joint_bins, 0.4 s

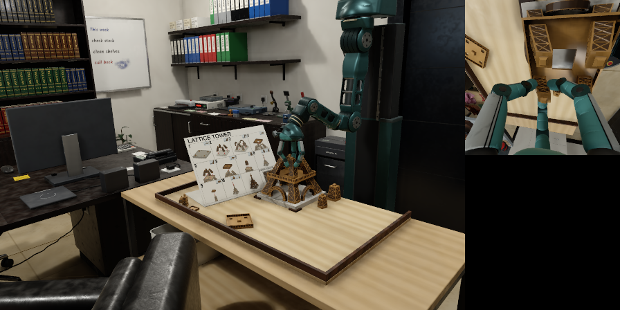R joints 10 -1 120 -7 -74 -154, 447 -51 176, 17 14 -98, -84 53 -7, 21, tips 0 -19 153, 15 9 152, -16 9 152. Torso joints 768. Base. Camera 1535 806 594, -64 -72 -26, -74 68 -4

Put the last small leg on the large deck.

128 126 123 128 134 129 10 128 128 128 128 128 128 128 127 128 128 128 128 128
